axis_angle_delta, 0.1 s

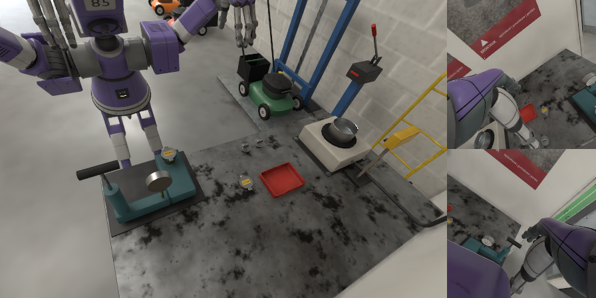R 348 -72 535, 0 0 -100, 100 0 0, 96, tips 15 -12 123, 21 106 124, 4 106 125, -13 107 122. L 402 309 521, 0 0 -100, -100 0 0, 96, tips 15 12 123, 21 -106 124, 4 -106 125, -13 -107 122. Camera 931 -7 753, -54 36 -76, 44 89 10

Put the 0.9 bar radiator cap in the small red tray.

right position: 0.2 0.0 -1.1; rotation: -0.08 1.00 0.01 0.5
left position: 0.2 0.0 -1.2; rotation: -0.08 1.00 0.01 0.5
